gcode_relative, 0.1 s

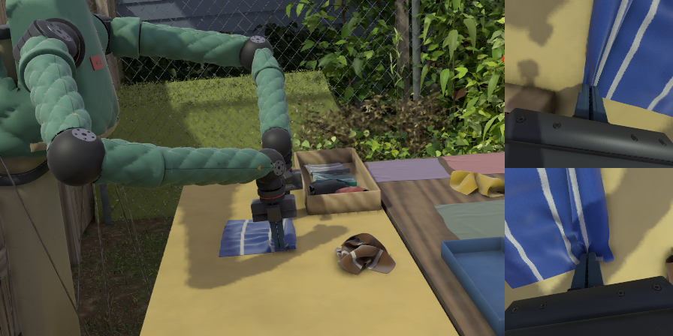R 667 -408 18, 7 1 -100, 100 -1 7, 2. L 689 -188 20, 7 0 -100, -100 1 -7, 3. Base. Camera 717 -2038 679, -6 96 -27, 100 4 -8

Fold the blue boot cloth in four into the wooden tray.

T1 G91 G1 X5.2 Y-0.3 Z-0.1 A0.0 B1.2 C0.0 S0.0
T2 G91 G1 X5.0 Y0.2 Z-0.6 A0.1 B1.0 C0.0 S5.7
